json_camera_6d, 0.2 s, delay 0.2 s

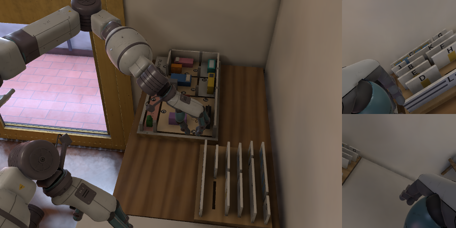R -166 272 859, 0 72 69, 93 26 -27, 119, tips 21 -14 152, 30 130 154, 6 130 155. L 81 60 1295, 14 73 67, -98 2 18, 18, tips 22 -39 154, 30 -77 155, 5 -77 154. Base. Camera 1042, 0 -72 -70
{"right": {"position": [-0.166, 0.272, 0.859], "rotation": [0.375, -0.639, 0.672, 0.927, 0.258, -0.272], "gripper": 0.119, "thumb": [0.021, -0.014, 0.152], "index": [0.030, 0.130, 0.154], "middle": [0.006, 0.130, 0.155]}, "left": {"position": [0.081, 0.060, 1.295], "rotation": [-0.120, 0.687, -0.717, -0.983, 0.020, 0.184], "gripper": 0.018, "thumb": [0.022, -0.039, 0.154], "index": [0.030, -0.077, 0.155], "middle": [0.005, -0.077, 0.154]}, "base": [0.000, 0.000, 0.000]}

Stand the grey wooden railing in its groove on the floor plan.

{"right": {"position": [-0.166, 0.272, 0.859], "rotation": [0.375, -0.640, 0.671, 0.927, 0.258, -0.272], "gripper": 0.119, "thumb": [0.021, -0.014, 0.152], "index": [0.030, 0.130, 0.154], "middle": [0.006, 0.130, 0.155]}, "left": {"position": [0.099, 0.136, 1.226], "rotation": [-0.121, 0.692, -0.711, -0.982, 0.023, 0.189], "gripper": 0.018, "thumb": [0.022, -0.039, 0.154], "index": [0.030, -0.077, 0.155], "middle": [0.006, -0.077, 0.154]}, "base": [0.000, 0.000, 0.000]}
